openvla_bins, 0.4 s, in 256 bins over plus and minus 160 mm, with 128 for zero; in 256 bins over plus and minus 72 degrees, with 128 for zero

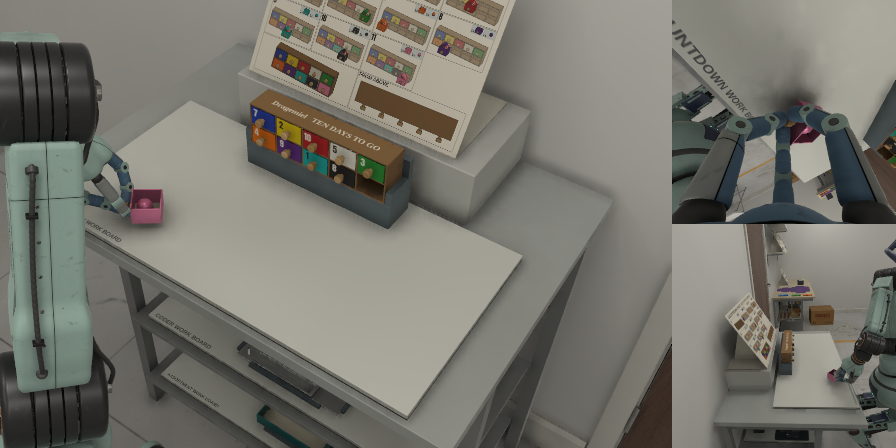R -343 -30 1284, 38 63 68, 92 -33 -20, 5, tips 0 -5 144, 12 6 146, -12 5 146. Base. Camera 1732, 3 -71 -70

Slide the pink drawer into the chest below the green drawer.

184 119 102 129 116 114 0 128 128 128 128 128 128 128 128 128 128 128 128
